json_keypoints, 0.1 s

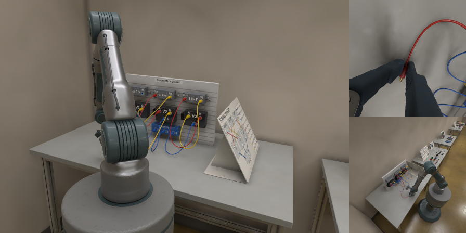R 356 296 11, 32 -2 -95, 95 -7 32, 11. Base. Camera -542 -455 593, 85 43 -31, 46 -89 3
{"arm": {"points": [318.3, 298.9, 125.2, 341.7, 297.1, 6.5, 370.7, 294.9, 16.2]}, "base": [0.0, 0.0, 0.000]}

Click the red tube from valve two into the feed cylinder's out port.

{"arm": {"points": [319.5, 299.0, 127.8, 344.0, 297.0, 9.6, 370.5, 295.1, 18.4]}, "base": [0.0, 0.1, 0.000]}
